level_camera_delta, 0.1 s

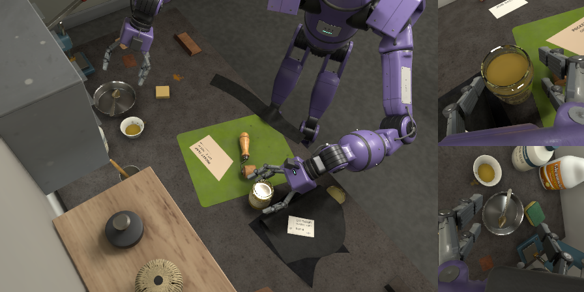R -237 960 851, -37 87 -33, -92 -39 0, 103. L 218 1098 496, -76 61 -21, -27 -1 96, 100. Camera 1148, 7 85 52, 100 -8 0

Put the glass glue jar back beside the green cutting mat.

R500500500 L500500500500500500500
